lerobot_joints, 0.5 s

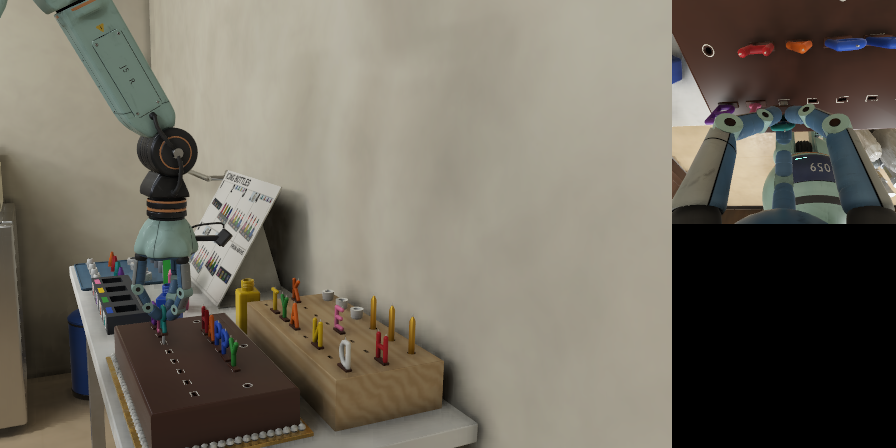R joints -10 16 129 1 32 132, 351 69 119, -3 2 -100, -55 -84 0, 7, tips 0 -12 146, 10 4 145, -11 6 147. Torso joints 315. Base. Camera 175 -924 433, 42 89 -17, 91 -42 2
{"j1.pos": -10.1, "j2.pos": 16.0, "j3.pos": 129.3, "j4.pos": 1.0, "j5.pos": 31.5, "j6.pos": 132.2, "grip.pos": 5, "thumb_x.pos": 0.0, "thumb_y.pos": -11.5, "thumb_z.pos": 145.8, "index_x.pos": 9.8, "index_y.pos": 4.5, "index_z.pos": 145.5, "middle_x.pos": -10.6, "middle_y.pos": 5.8, "middle_z.pos": 146.6, "t1.pos": 315.1, "forward.pos": 0.0, "left.pos": 0.0, "turn_left.pos": 0.0}

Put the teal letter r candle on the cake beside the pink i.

{"j1.pos": -10.1, "j2.pos": 17.7, "j3.pos": 129.8, "j4.pos": 1.1, "j5.pos": 29.4, "j6.pos": 132.2, "grip.pos": 0, "thumb_x.pos": 0.0, "thumb_y.pos": -9.2, "thumb_z.pos": 144.9, "index_x.pos": 6.7, "index_y.pos": 4.2, "index_z.pos": 143.7, "middle_x.pos": -4.7, "middle_y.pos": 2.2, "middle_z.pos": 143.7, "t1.pos": 315.1, "forward.pos": 0.0, "left.pos": -0.1, "turn_left.pos": 0.0}
